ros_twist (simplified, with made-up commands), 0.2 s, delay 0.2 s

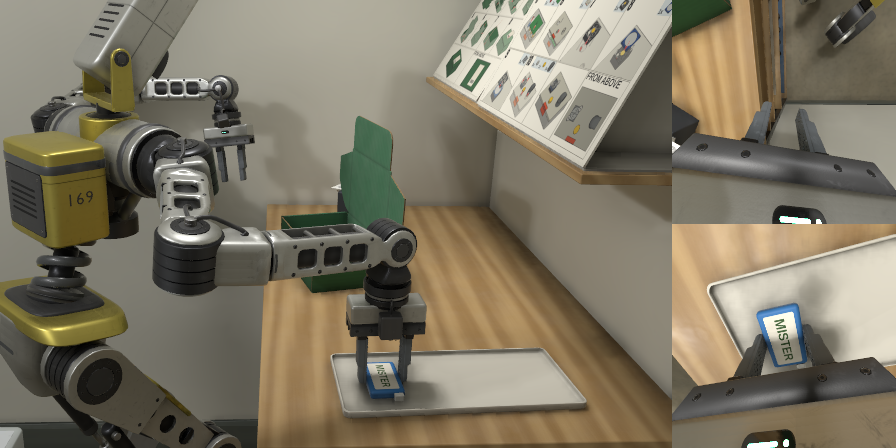R 149 -572 801, 0 0 -100, 78 -62 0, 51. L 447 162 909, -3 -22 -98, -55 82 -16, 35. Base. Camera -614 -1185 1356, 69 65 -31, 69 -72 3

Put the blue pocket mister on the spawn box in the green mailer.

right_twist: {linear: {x: 0.062, y: 0.076, z: 0.106}, angular: {x: 0.00, y: 0.00, z: 0.10}}
right_gripper: {position: 0.041}
left_twist: {linear: {x: 0.000, y: 0.000, z: 0.000}, angular: {x: 0.00, y: 0.00, z: 0.00}}
left_gripper: {position: 0.035}
cmd_vel: {linear: {x: 0.000, y: 0.000}, angular: {z: 0.00}}
